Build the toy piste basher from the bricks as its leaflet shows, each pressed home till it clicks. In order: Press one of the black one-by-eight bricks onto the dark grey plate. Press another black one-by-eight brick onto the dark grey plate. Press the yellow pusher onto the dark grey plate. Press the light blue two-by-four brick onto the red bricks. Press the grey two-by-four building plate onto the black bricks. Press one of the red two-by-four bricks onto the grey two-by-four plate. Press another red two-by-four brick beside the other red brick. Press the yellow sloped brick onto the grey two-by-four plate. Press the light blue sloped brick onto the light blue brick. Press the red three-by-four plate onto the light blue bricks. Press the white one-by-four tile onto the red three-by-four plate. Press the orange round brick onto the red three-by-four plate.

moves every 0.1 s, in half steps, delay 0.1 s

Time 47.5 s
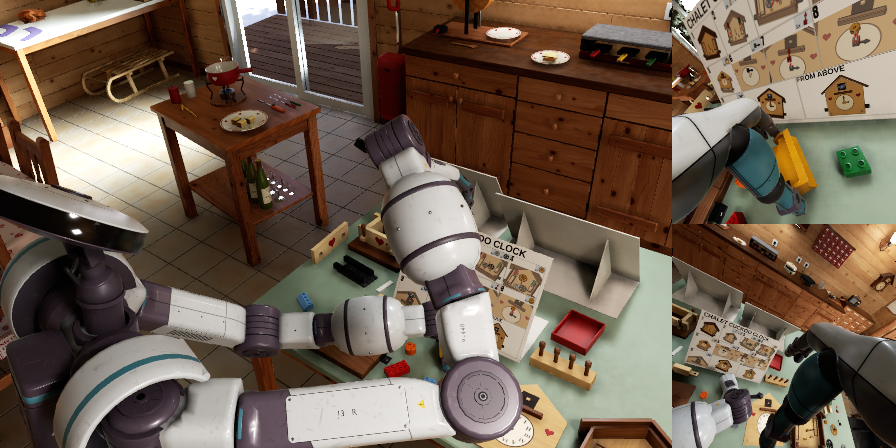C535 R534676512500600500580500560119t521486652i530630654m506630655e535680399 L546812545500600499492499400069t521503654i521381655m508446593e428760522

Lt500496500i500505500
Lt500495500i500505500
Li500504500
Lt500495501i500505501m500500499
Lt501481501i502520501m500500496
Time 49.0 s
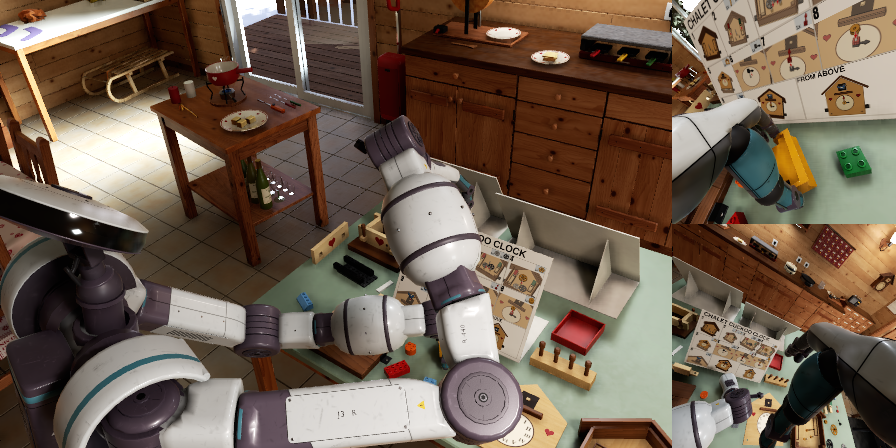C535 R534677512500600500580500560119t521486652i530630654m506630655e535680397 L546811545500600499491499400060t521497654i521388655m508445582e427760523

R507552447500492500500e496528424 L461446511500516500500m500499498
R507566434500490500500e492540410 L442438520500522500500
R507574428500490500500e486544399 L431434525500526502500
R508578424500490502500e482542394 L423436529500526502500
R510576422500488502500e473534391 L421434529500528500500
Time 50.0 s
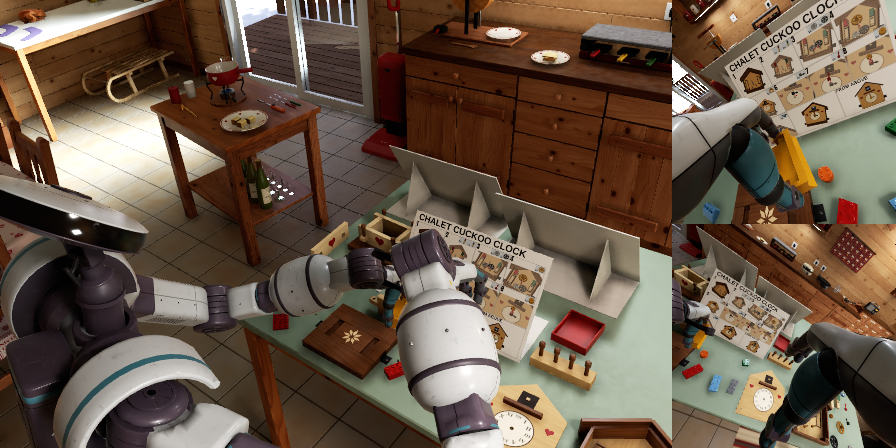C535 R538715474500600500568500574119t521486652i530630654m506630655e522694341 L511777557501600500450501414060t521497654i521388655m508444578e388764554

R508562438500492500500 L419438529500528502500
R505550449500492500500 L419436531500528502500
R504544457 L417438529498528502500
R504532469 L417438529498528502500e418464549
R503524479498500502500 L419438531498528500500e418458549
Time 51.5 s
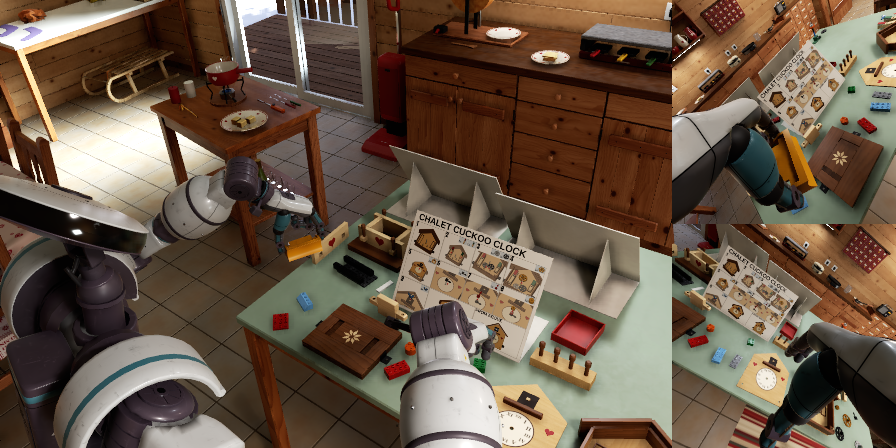C535 R540732458500600500563500578119t521486652i530630654m506630655e512693324 L453733578500600501407501463060t521497654i521388655m508444578e330736581

L489490506
hold
hold
hold
B500501499
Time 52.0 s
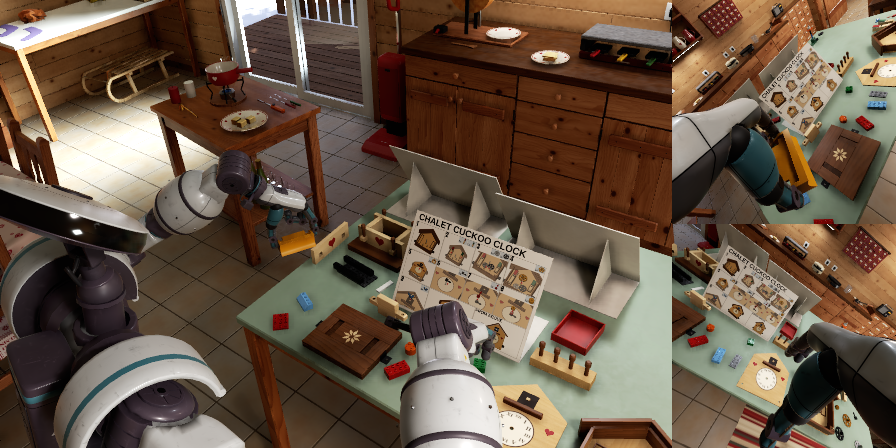C535 R540732458500600500563500578119t521486652i530630654m506630655e512693324 L451731579500600500407500464060t521497654i521388655m508444578e329735581

B500504496
B501508492
B501512488
B501516484
B502520480
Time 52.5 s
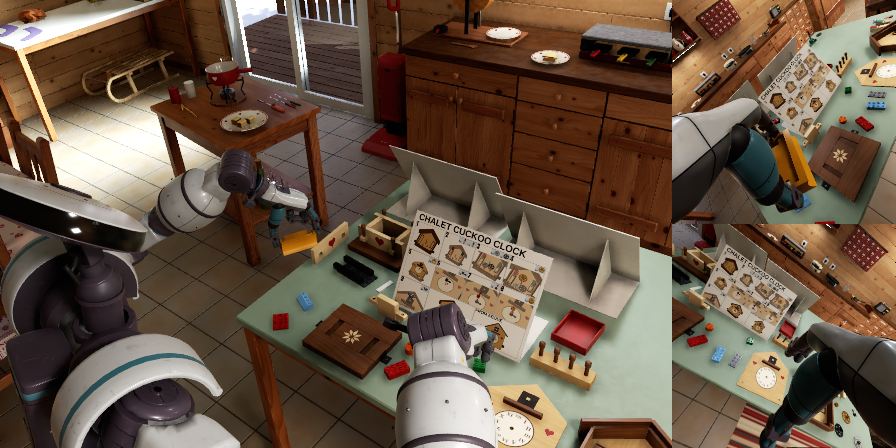C535 R539732457500600500565500576119t521486652i530630654m506630655e505693323 L453731580500600500406500466060t521497654i521388655m508444578e332735587

L498500500 B502524476
B503527473
B503529470
B503532467
B503534465
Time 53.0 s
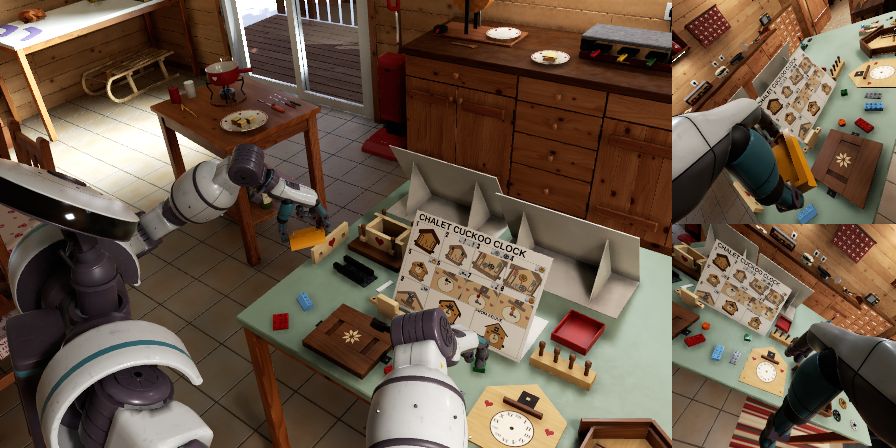C535 R534731454500600500571500570119t521486652i530630654m506630655e491693323 L459731584500600500403500475060t521497654i521388655m508444578e338735600

B504536463
B504537462
B504538461
B504539461
B505539461
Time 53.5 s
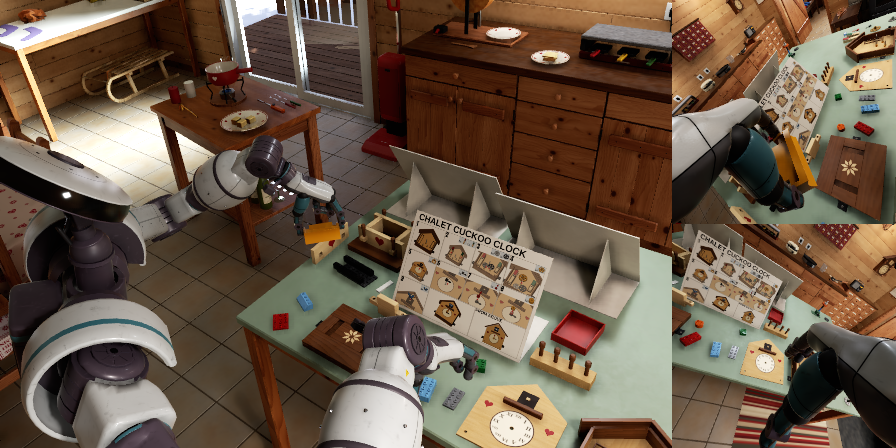C535 R526731450500600500580500560119t521486652i530630654m506630655e465693326 L470731588500600500401500488060t521497654i521388655m508444578e352735621

B505538461
B504537462
B503535464
B503534466
B503532468
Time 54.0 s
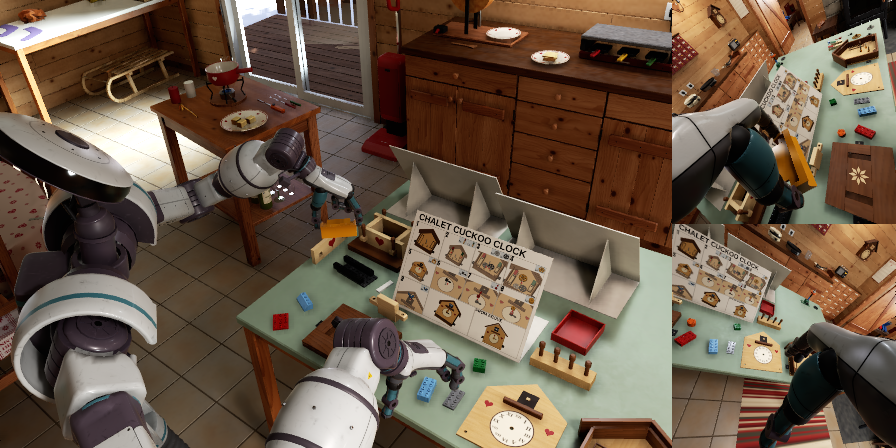C535 R517732446500600500588500547119t521486652i530630654m506630655e435693335 L483731592500600500400500504060t521497654i521388655m508444578e373735645

B503529470
B503526473
B503523477
B502519480
B501515484
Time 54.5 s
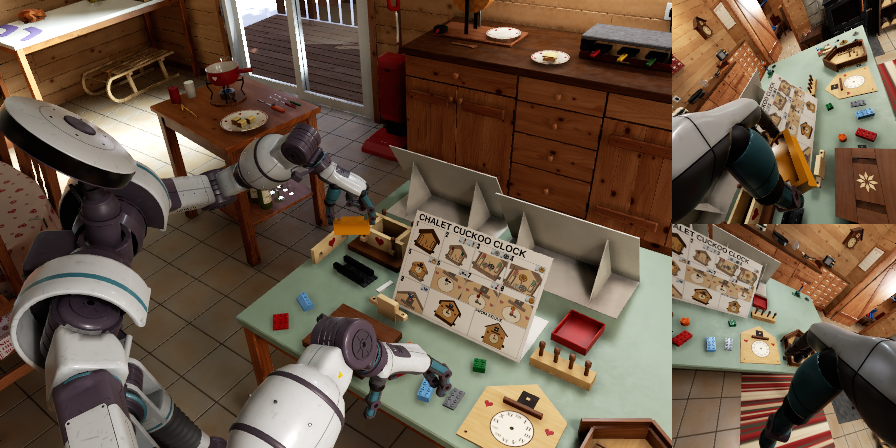C535 R511731445500600500592500538119t521486652i530630654m506630655e421693341 L491731594500600500401500513060t521497654i521388655m508444578e385735654

B501511488
B500507493
hold
hold
hold
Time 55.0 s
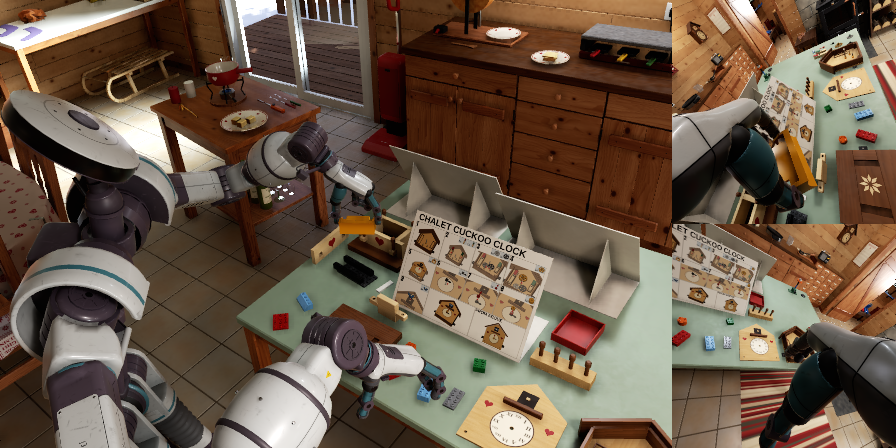C535 R508731445500600500594500535119t521486652i530630654m506630655e414693344 L494731594500600500401500517060t521497654i521388655m508444578e390735659

hold
hold
hold
L497508510500502500500
L494518517500506500500
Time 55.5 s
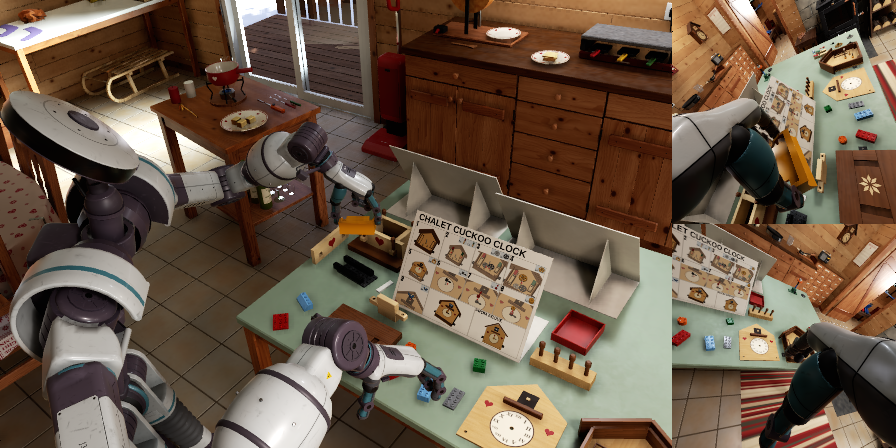C535 R508731444500600500594500535119t521486652i530630654m506630655e415693344 L494731594500600500401500517060t521497654i521388655m508444578e389735659

L493524521500514500500
L493526523500522500500
L492530529500530500500
L490534534498534500500
L491534536498536500500
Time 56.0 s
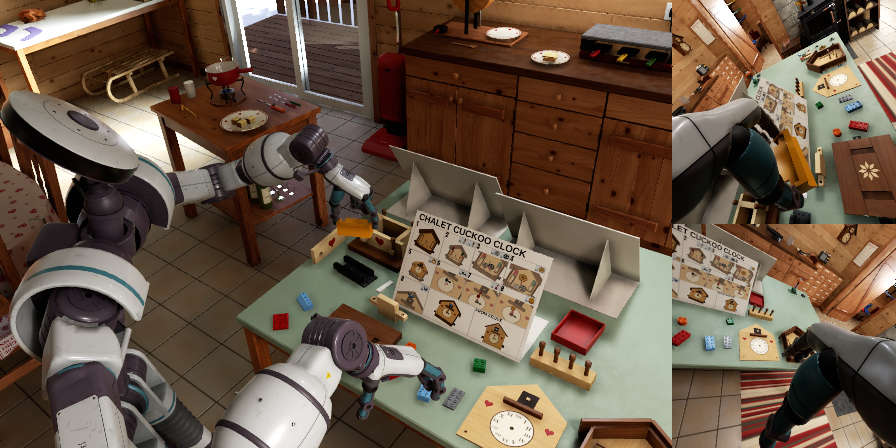C535 R508731444500600500594500535119t521486652i530630654m506630655e414693344 L492739600500600501407500536060t521497654i521388655m508444578e378733663

L491536536500536500500
L490536534500536500500
L490536534498536500500
L491536536500536500500
L491538536500536502500
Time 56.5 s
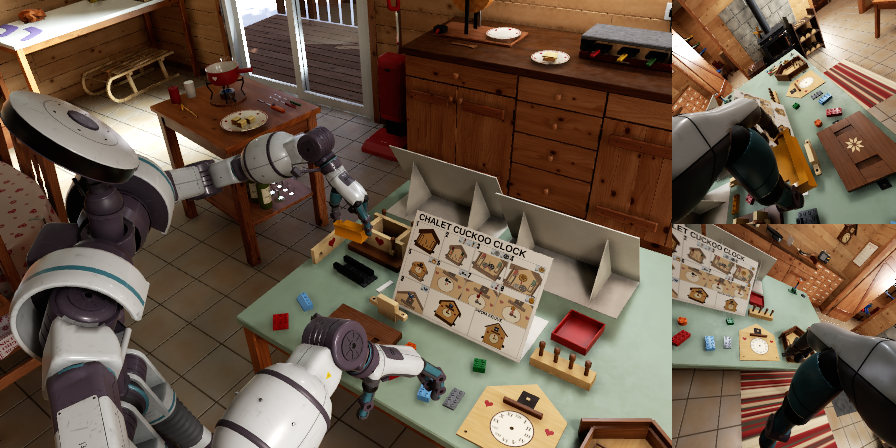C535 R508731444500600500594500535119t521486652i530630654m506630655e414693344 L489747608501600500422501562060t521497654i521388655m508444578e372732664

L491536536500536502500
L491536536500536502500
L490536534500536502500
L490536534500536502500
L490536534502536502500
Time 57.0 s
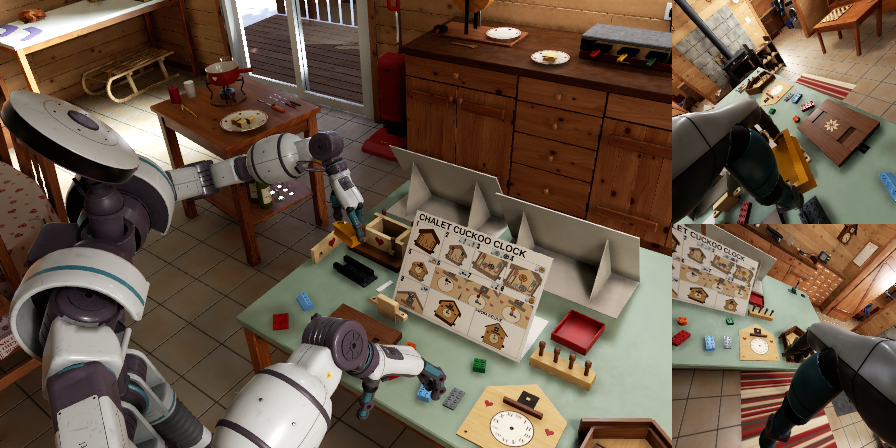C535 R508731444500600500594500535119t521486652i530630654m506630655e415693344 L486758619500600499450501587060t521497654i521388655m508444578e371733664

L491536536502536502500
L491536536500536502500
L491536536500536502500
L491536536502536502500
L490536534502538502500
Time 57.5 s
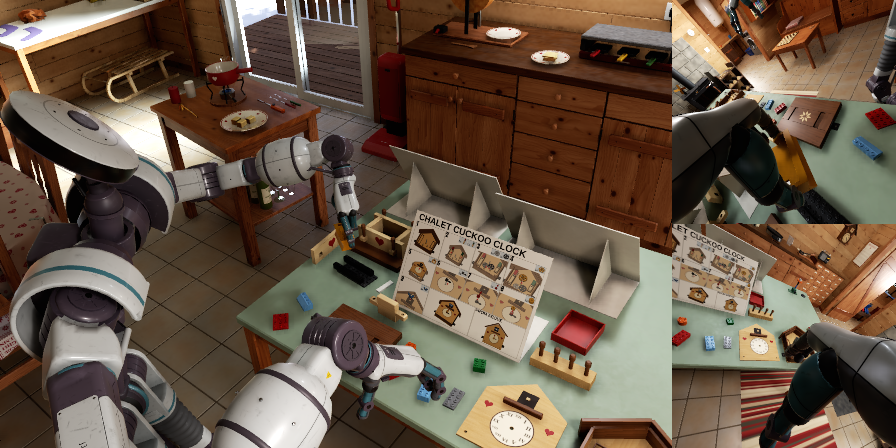C535 R508732444500600500594500535119t521486652i530630654m506630655e415693344 L483767627499600499479501598060t521497654i521388655m508444578e374734663

L490536534502538502500
L492536533502536500500
L490536534502536502500
L490536534502536502500e524488501
L490538534502536502500e521474509
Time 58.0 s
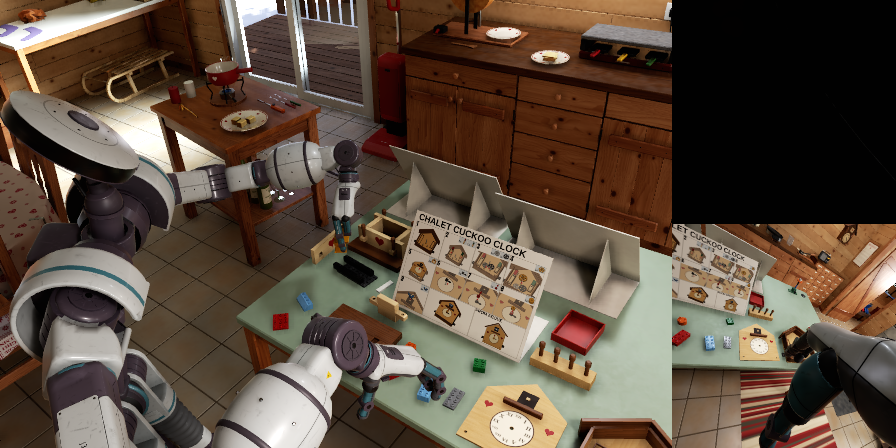C535 R508731444500600500594500535119t521486652i530630654m506630655e415693344 L481777636499600499513501599060t521497654i521388655m508444578e380735662

L491538536504536501500e522470511
L490538534502536502500e521474507
L490536532502536500500e521474505
L490538532502536500500e521476505
L490538530502536500500e521480505
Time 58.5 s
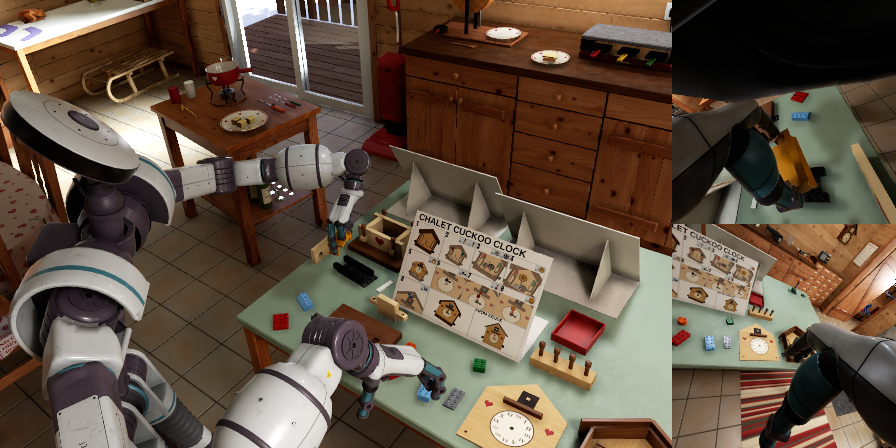C535 R508731444500600500594500535119t521486652i530630654m506630655e415693344 L478788646499600501549500587060t521497654i521388655m508444578e387727664

L493538525502532502500e521482503
L495532521502528500500e519480504
L496530517502524500500e514482502
L495530511502518500500e512494498
L497526506
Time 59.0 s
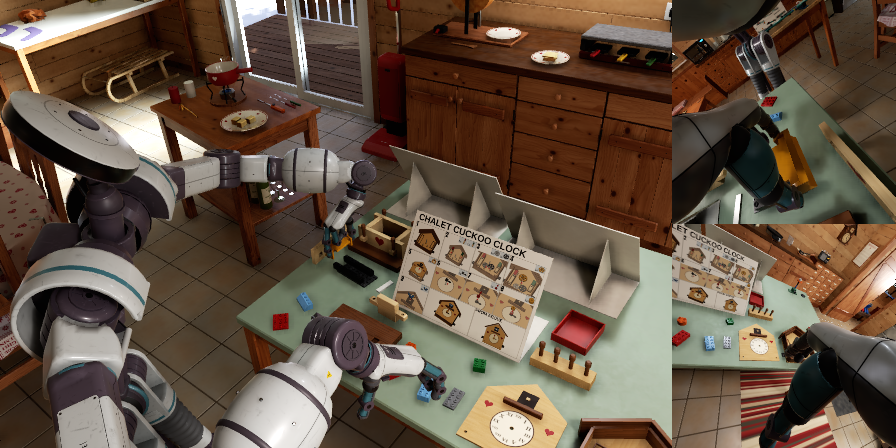C535 R509731444500600500594500535119t521486652i530630654m506630655e415693344 L476797652499600501569500572060t521497654i521388655m508444578e391723664

L498524502
L500516500
hold
hold
hold
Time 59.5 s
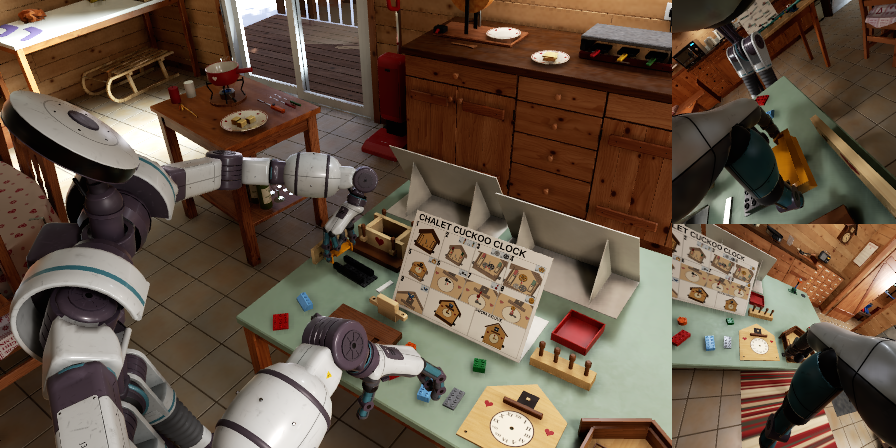C535 R508731445500600500594500535119t521486652i530630654m506630655e415693344 L476802652499600502572499570060t521497654i521388655m508444578e392724664

L503506494500502500500
L507512489
L507520491500502500500
L503524496
L502528498500502500500
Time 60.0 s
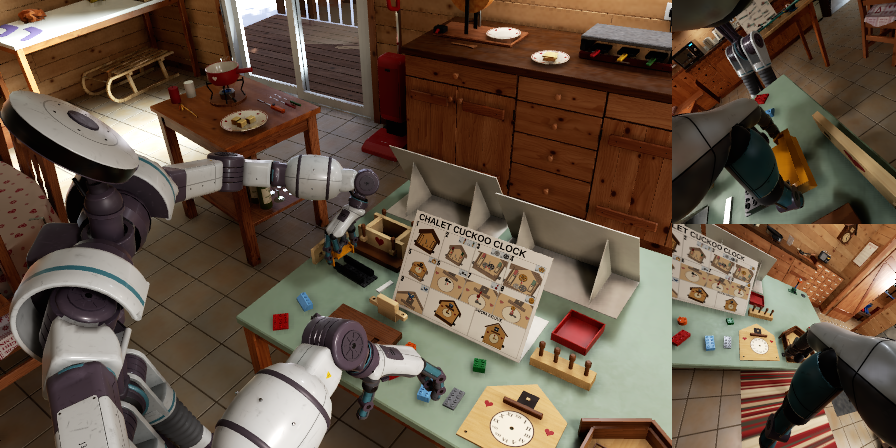C535 R508732444500600500594500535119t521486652i530630654m506630655e415693344 L477804651499600502573499569060t521497654i521388655m508444578e393726662

L500528498
L500522500
L500514500
L500506500502500500500
hold
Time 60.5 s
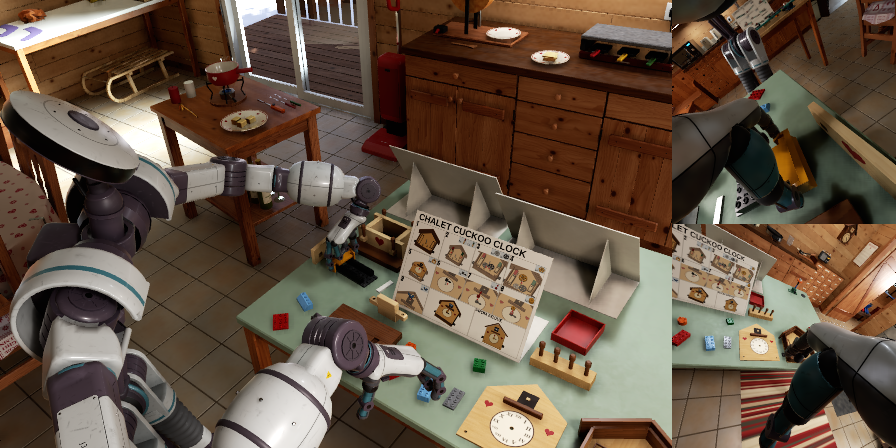C535 R508731444500600500594500535119t521486652i530630654m506630655e415693344 L477810650499600502573499568060t521497654i521388655m508444578e394728661

hold
L502500500
L502502500
L502504498
hold
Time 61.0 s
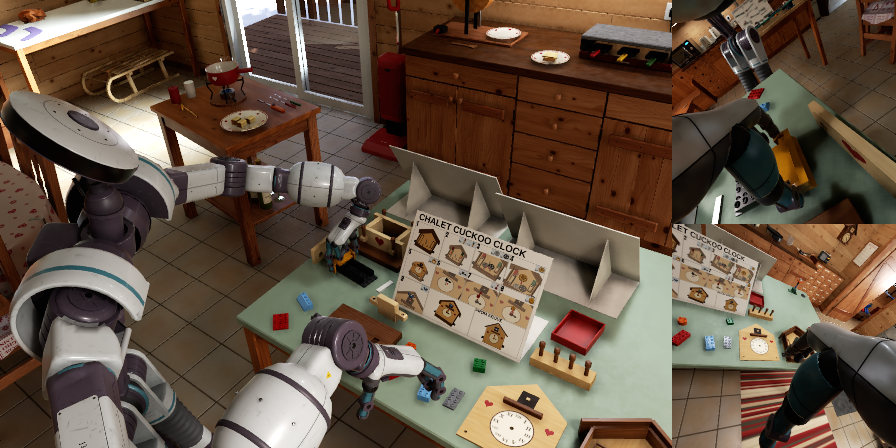C535 R508731444500600500594500535119t521486652i530630654m506630655e415693344 L477810650499600502573499568060t521497654i521388655m508444578e395728661

L502504500
L500506500
L500508500
L500510500
L502514500
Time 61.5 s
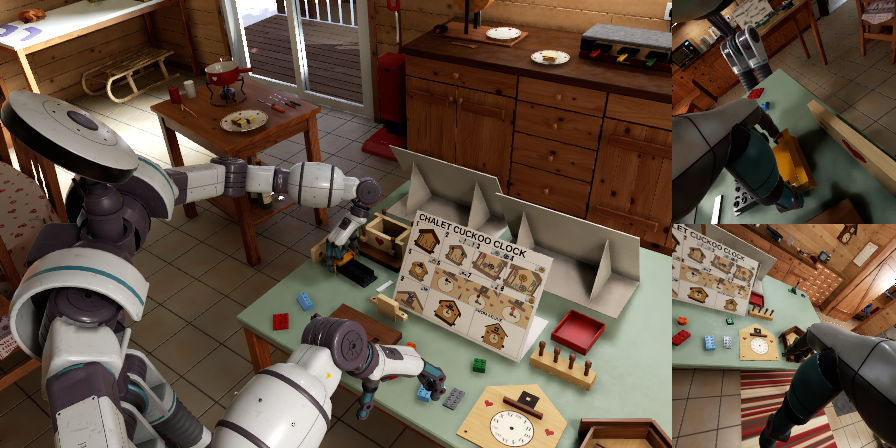C535 R508732444500600500594500535119t521486652i530630654m506630655e415693344 L477811650499600502573499568060t521497654i521388655m508444578e395729660

L502518500
L502518500
L500522500
L500524500
hold
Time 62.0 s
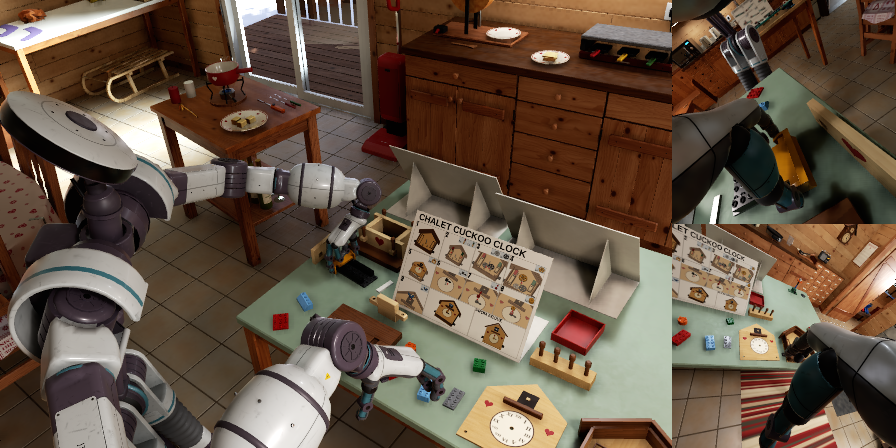C535 R508732444500600500594500535119t521486652i530630654m506630655e415693344 L477812650499600502573499568060t521497654i521388655m508444578e395729660

hold
L502522500
L502518500
L502512500
L502508500
L502506500
L502504500
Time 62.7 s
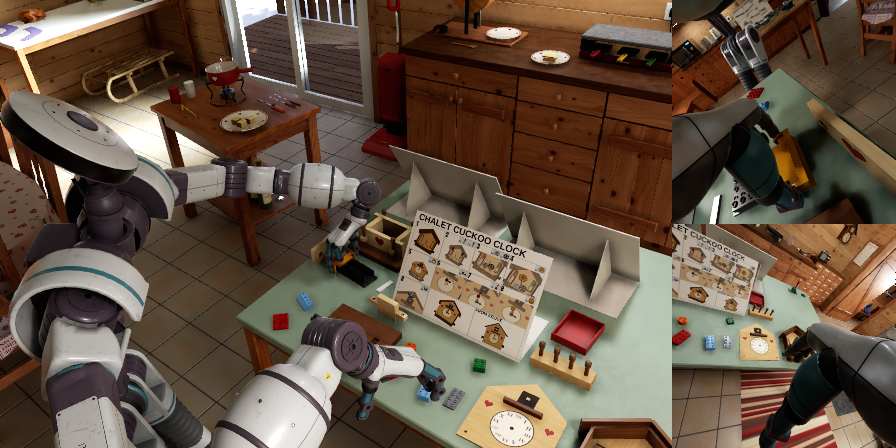C535 R508732444500600500594500535119t521486652i530630654m506630655e415693344 L477812650499600502573499568060t521497654i521388655m508444578e395729660

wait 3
Lt501471499i502529499
Lt501490501i501510501
Lt500501500i500499500
hold
hold
Lt500501500i500500501
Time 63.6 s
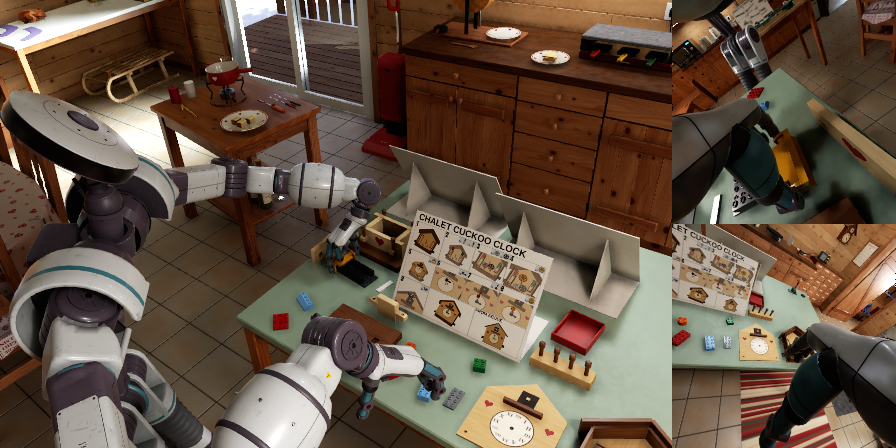C535 R508731444500600500594500535119t521486652i530630654m506630655e415693344 L477812650499600502573499568063t521499653i521386655m508444578e395729660

Lt500503500i500498500
Lt500504500i500497500
Li500497500
Lm500501505
Li500499500m500502509
L498494500m500501510
L498486500i500499500m500500508
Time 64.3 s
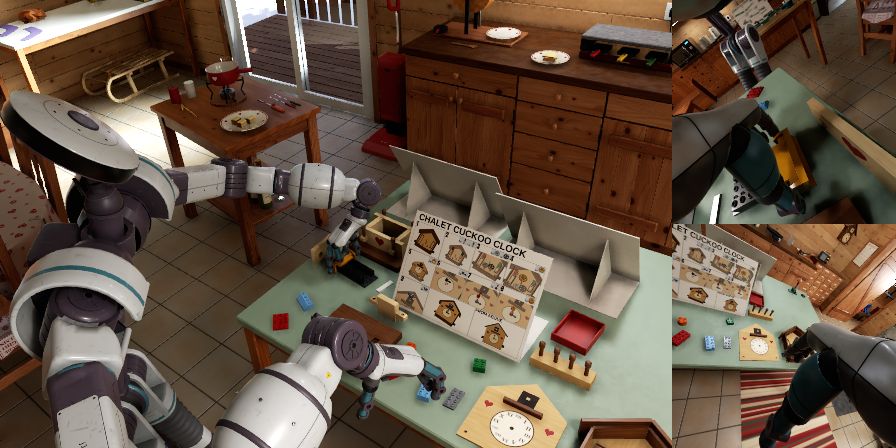C535 R508731444500600500594500535119t521486652i530630654m506630655e415693344 L477812650499600502573499568069t521503653i521381655m508446583e395729660

L500476500m500499505
L500470498m500500503
L499466496m500500502
L499468490t500499500
L500470468498496500500t500495500i500503500
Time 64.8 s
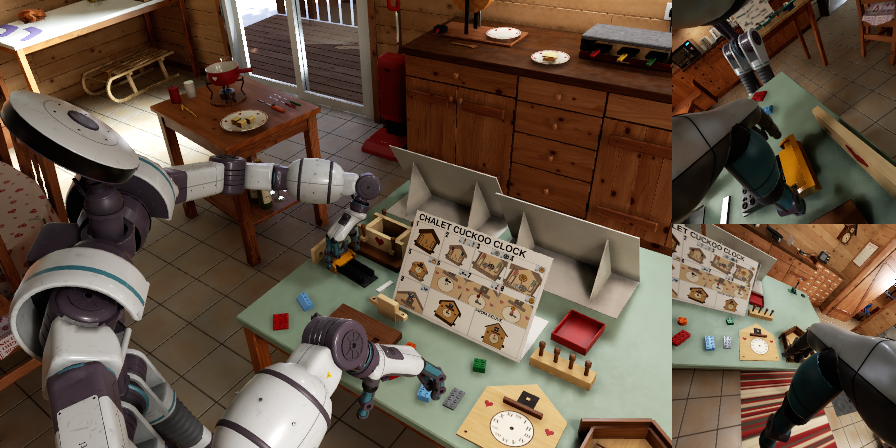C535 R508731444500600500594500535119t521486652i530630654m506630655e415693344 L477805650500600503573499568070t521503653i521380655m508446592e394727662

L502474439498494500500t500492500i500507500e498496502
L505482415498494500500t500490500i500509500e504504497
L504490398498494500500t500496500i501509500e507514491
L503498391498492502500t500496500i501502500e510522487
L505498390498492500500t500497500i500502500
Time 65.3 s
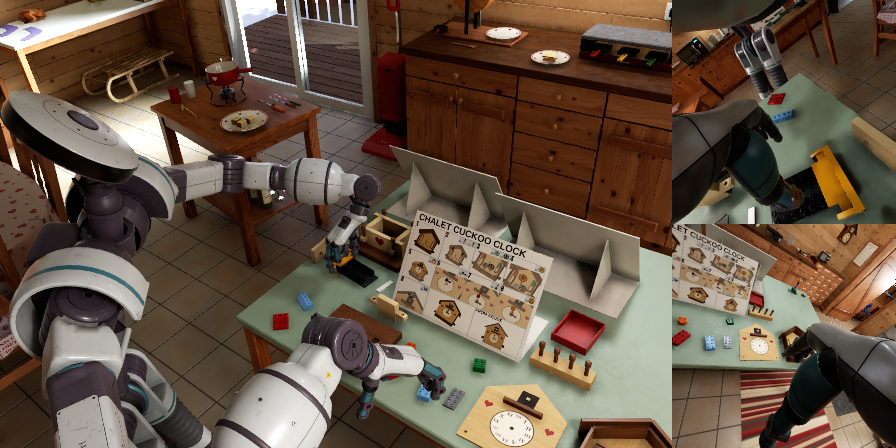C535 R508732444500600500594500535119t521486652i530630654m506630655e415693344 L478799630499600502570499572055t521494653i521391655m508446593e394728661

L505500390498492500500i500502500
L505500390498492500500t500498500
L506498392498492500500t500501500i500497500
L507500390498492500500t500492500i500506500m500500499
L512500391498492500500t500499500i500499500m500500501
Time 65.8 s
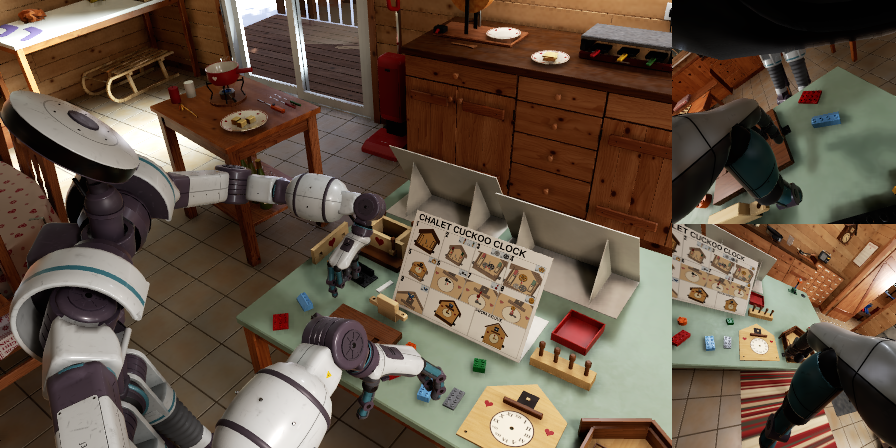C535 R508731444500600500594500535119t521486652i530630654m506630655e415693344 L480799600499600502564499577052t522491653i521391655m508446593e399736654

L516502393498492498500i500502500e536528465
L526500396498492498500m500500501
L534498396496492499500
L543500401496492501500
L552500404498492500500
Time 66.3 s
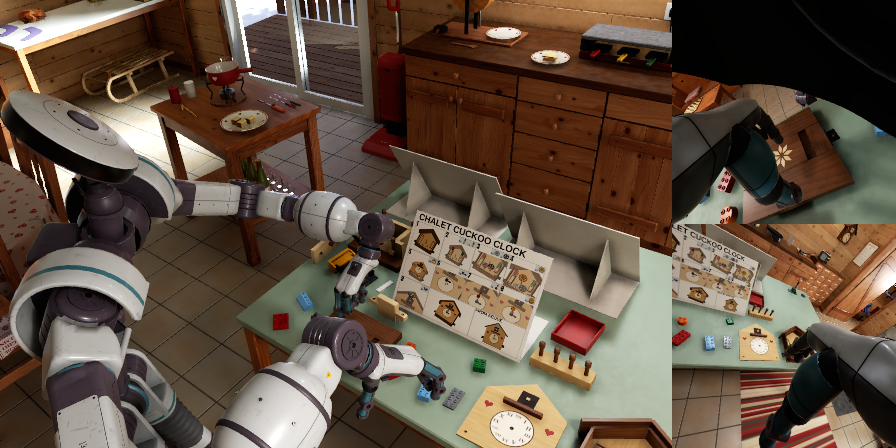C535 R508731444500600500594500535119t521486652i530630654m506630655e415693344 L486799572499600501558499581050t522490653i522394655m508446593e412744642

L560498409500492498500
L565500413500492498500
L569500416500492498500
L570500418500494498500
L572498418498492498500
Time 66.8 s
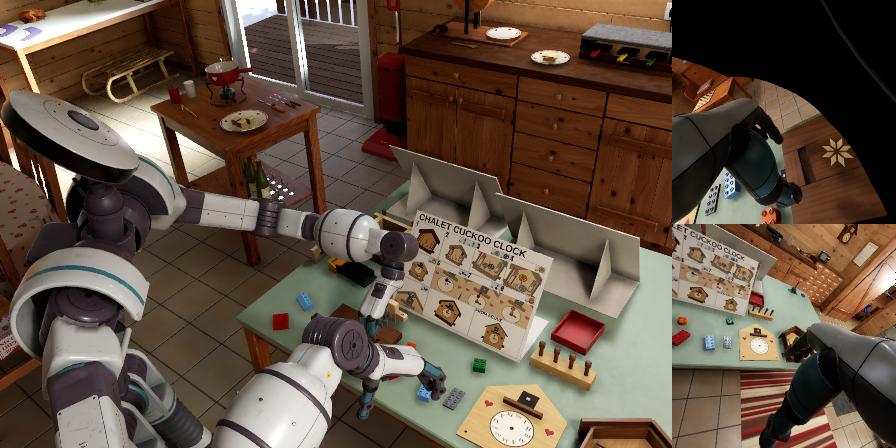C535 R508731444500600500594500535119t521486652i530630654m506630655e415693344 L501799550499600501553500585050t522490653i522394655m508446593e426748627

L572498418498492498500e563494427
L572500420500492498500
L570502422499492496500
L563508427499494496500
L556510436499494496500
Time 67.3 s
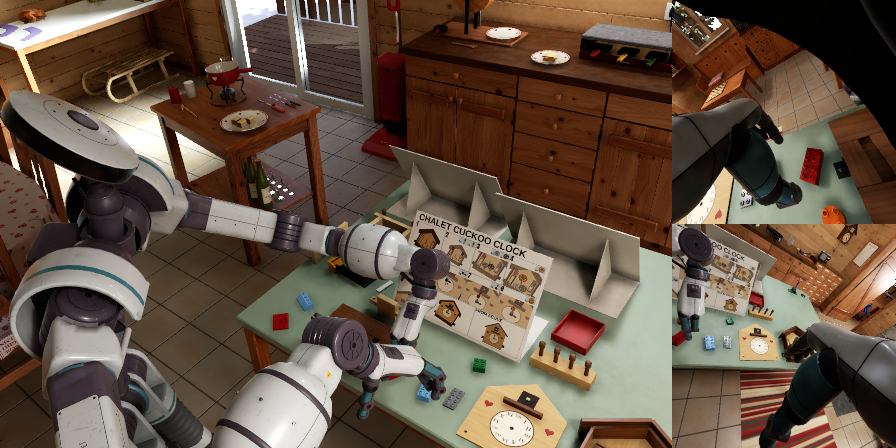C535 R508731444500600500594500535119t521486652i530630654m506630655e415693344 L520799528499600500547501588050t522490653i521394655m508446593e443747606

L546516449499494496500
L534524465
L518528483500498498500
L507526495
L500518502
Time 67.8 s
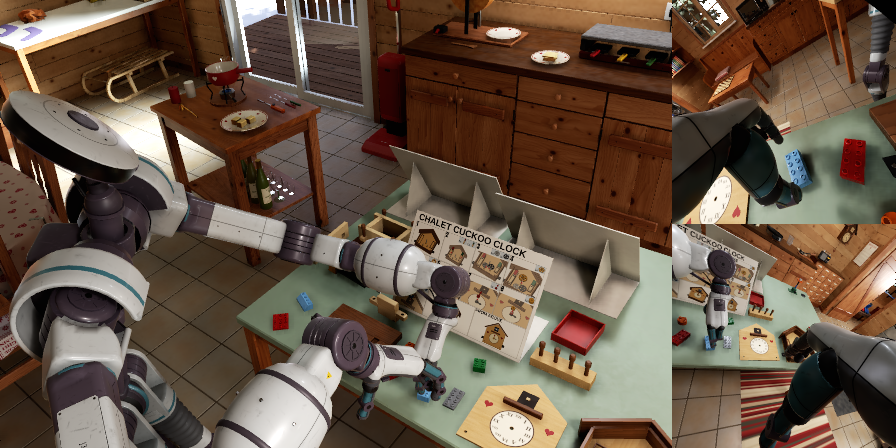C535 R508732444500600500594500535119t521486652i530630654m506630655e415693344 L531803516499600500544500590050t522490653i521394655m508446593e450746592

L500506500
hold
hold
L498512498
L496524497502502500500
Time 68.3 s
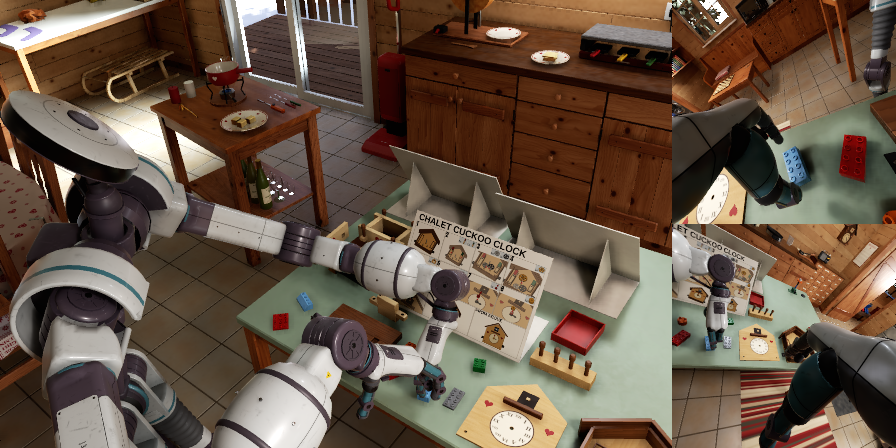C535 R508731444500600500594500535119t521486652i530630654m506630655e415693344 L531806516500600500543500590050t522490653i521394655m508446593e450747591

L494534497
L497534496500502500500
L500530498
L500522500
hold
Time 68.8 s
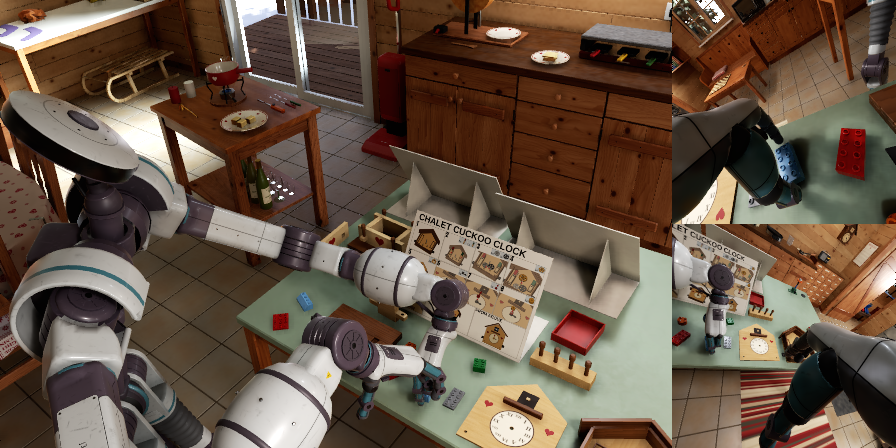C535 R508732444500600500594500535119t521486652i530630654m506630655e415693344 L530813515500600500545500589050t522490653i521394655m508446593e449749588

hold
Lt500499500i500499500
Lt500496500i500502500
hold
Lt500496500
Lt500496500
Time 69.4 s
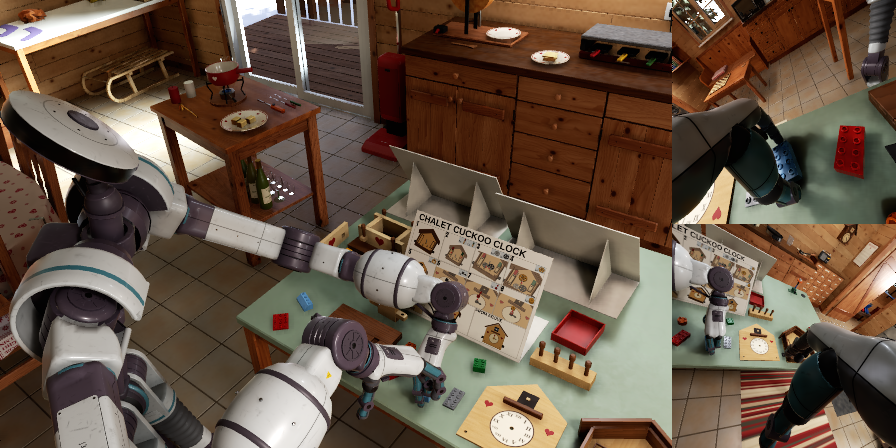C535 R508732444500600500594500535119t521486652i530630654m506630655e415693344 L530815515500600500545500589047t522487653i521395655m508446593e449749588

Lt500496500i500502500
L500502500t500496500
Lt500496500
Li500502500
Lt500497500
Lt500497500
